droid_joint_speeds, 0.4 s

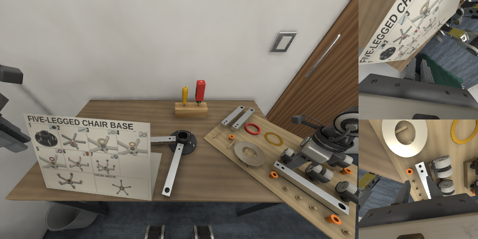R joints 66 93 -83 120 -97 75 -8, 307 -409 123, 0 0 -100, 58 -82 0, 42. L joints 105 94 -81 131 -74 108 -23, 269 360 300, 0 -1 -100, -89 -46 0, 14. Torso joints 435. Base. Head 0 46. Camera 120 0 530, 69 0 -72, 0 -100 0

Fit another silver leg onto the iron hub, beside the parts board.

[-0.03, 0.14, 0.00, -0.07, 0.06, -0.07, -0.49, 0.62, 0.00, 0.00, 0.00, 0.00, 0.00, 0.00, 0.00, 0.87, 0.000, 0.000, 0.000, 0.000, 0.00, 0.00]
